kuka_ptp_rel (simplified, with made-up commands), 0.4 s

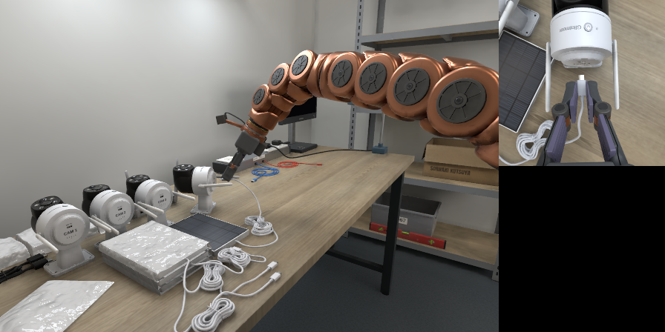R joints -54 23 17 3 15 25 -55, 693 478 858, 15 51 -85, 96 -28 0, 11. Torso joints 458. Camera -99 516 1091, 96 -11 -26, -12 -99 -2

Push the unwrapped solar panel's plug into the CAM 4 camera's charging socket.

PTP_REL {A1 5.65, A2 2.57, A3 -4.81, A4 -3.26, A5 4.42, A6 1.88, A7 5.68}
GRIP(0.0)
